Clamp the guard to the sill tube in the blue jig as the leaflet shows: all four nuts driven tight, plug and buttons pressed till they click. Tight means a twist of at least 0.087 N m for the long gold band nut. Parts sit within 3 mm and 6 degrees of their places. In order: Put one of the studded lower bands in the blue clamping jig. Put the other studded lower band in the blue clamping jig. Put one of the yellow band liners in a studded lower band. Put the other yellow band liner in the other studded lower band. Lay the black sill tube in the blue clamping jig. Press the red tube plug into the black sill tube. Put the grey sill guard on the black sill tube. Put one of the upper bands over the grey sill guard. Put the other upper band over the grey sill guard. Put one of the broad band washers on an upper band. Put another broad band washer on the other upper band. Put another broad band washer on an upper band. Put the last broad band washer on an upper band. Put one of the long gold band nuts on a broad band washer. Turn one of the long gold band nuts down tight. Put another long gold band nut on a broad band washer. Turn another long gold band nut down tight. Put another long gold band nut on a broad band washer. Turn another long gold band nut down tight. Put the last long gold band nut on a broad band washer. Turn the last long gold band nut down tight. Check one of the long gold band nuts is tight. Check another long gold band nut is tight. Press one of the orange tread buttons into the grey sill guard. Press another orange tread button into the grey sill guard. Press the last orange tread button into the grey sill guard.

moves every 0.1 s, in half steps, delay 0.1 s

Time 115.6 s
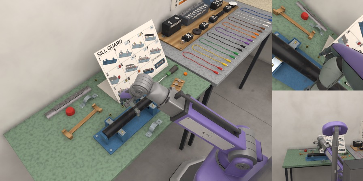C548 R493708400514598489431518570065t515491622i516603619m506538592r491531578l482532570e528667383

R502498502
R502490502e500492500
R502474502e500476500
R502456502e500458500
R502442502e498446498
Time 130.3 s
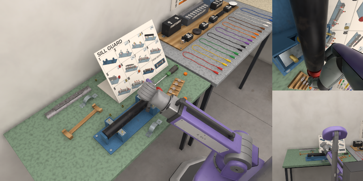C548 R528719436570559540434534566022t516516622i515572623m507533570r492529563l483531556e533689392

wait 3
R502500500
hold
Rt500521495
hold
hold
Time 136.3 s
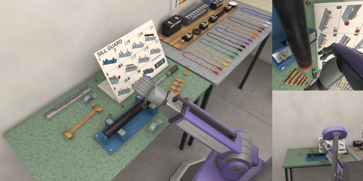C548 R524710433570560539434534567093t515490622i523603619m506598623r491531578l482532570e529680390

R487498506t500503500i500497501m500495500
R462498514t500507500i500494502m500489500
R439500522t500510500i500491503
R426500529t500510499i500492502m500492499
R430500528500498500500t500510500i500492502m500492500
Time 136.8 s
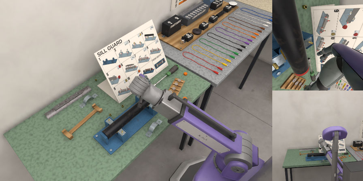C548 R516710436570560539434534567082t515498622i524597621m506594623r491531578l482532570e519679394

R441498524t500510500i500491502m500490500
R464498514t500510500i500490501m500489500
R483498507t500509500i500489501m500488500
Rt500507500i500490500m500495500
Rt500505500i500492500m500495500
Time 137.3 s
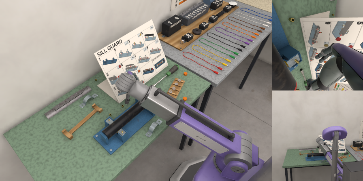C548 R505709440570559539434534566055t515511622i523583623m506580623r491531578l482532570e511679397

Rt500505500
Rt500501499i500501499m500495499
Rt501515497i499494499m500490498r500499497l501500498
R502496502t500498500i500499500m501500500r500499500l500500501
R502490502t500500501r500500501e498494502
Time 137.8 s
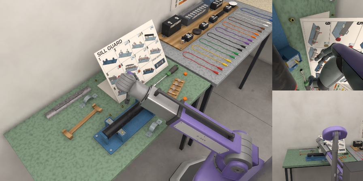C548 R505710440570560539433534566034t516523621i523574623m506570622r491531577l482532569e511679396

R502482502t499496501m500505501r500500501e500482500
R502470500e500472500
R502460500e500462500
R502452500e498454500
R502444502e500446500
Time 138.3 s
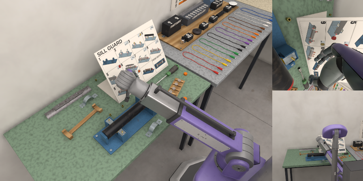C548 R505705440570560539433534566040t515520622i523575623m506575623r491531579l481532571e511674396

R502444502e498448502
R504450501e500452500
R504454499e500454500
R502450500e500452500
R502452502e498454500
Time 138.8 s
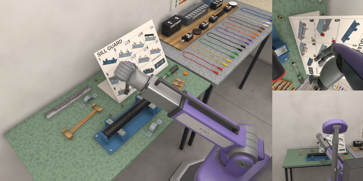C548 R505691440570560539433534566040t515520622i523575623m506575623r491531579l481532571e511659396

R502452502e498452500
R502452502e500452500
R502450500e498450500
R502444500e500446500
R502448502e498448500
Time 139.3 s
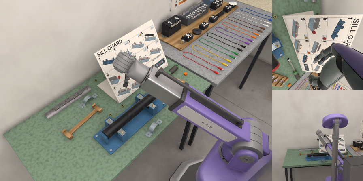C548 R505680440570560539433534566040t515520622i523575623m506575623r491531579l481532571e511650397

R502446502e498448500
R504448501e500450500
R504446499e500448500
R502448502e498448500
R502448502e498450500
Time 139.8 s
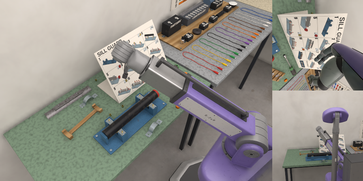C548 R505668440570560539433534566040t515520622i523575623m506575623r491531579l481532571e511637396

R502448502e498450500
R502450500e500450500
R502448500e500450500
R502454502e498456500
R504462501e500462500
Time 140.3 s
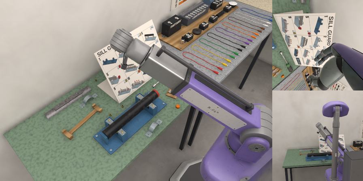C548 R505654440570560539433534566040t515520622i523575623m506575623r491531579l481532571e511623396

R504470501e502470502
R504478501
hold
hold
hold
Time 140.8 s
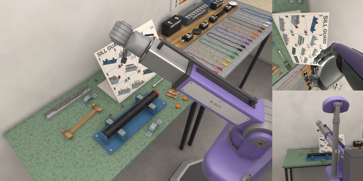C548 R505649440570560539433534566040t515520622i523575623m506575623r491531579l481532571e511618397

hold
R471502499499500508500
R437506496498498514500
R406516493498496523500
R397526493496496527500
R393536493495498529500
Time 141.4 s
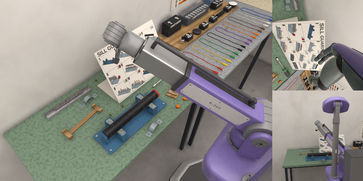C548 R492652439563567540429528565040t515520622i523575623m506575623r491531579l481532571e501619396

R393544493493498530500
R394552495491498530500
R398556495489498530500
R400560496488500528500
R404564496488502528500
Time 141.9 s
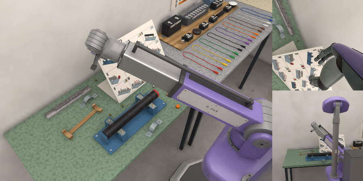C548 R468663437548580536424517563040t515520622i523575623m506575623r491531579l481532571e489625398

R404566496487504529500
R404568496487504529500
R406570495484504527500
R408574495484504527500
R410576497484504527500
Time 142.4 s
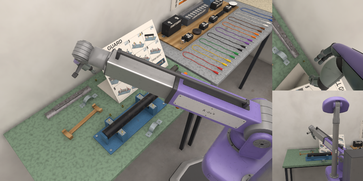C548 R443680436530592525424508565040t515520622i523575623m506575623r491531579l481532571e475636401

R414578496484506527500
R418582495484506525500
R420584497484506523500
R422588497484508523500
R427586498483508521500
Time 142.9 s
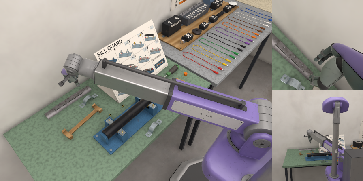C548 R421700434513598511426502568040t515520622i523575623m506575623r491531579l481532571e462652405

R439576498485506519500
R453560500488506514500
R475536498493504509500
R492514499
hold
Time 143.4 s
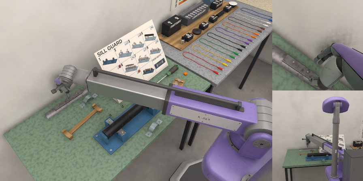C548 R407717433501600500430501572040t515520622i523575623m506575623r491531579l481532571e453667408

hold
hold
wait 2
R504494499
hold
hold
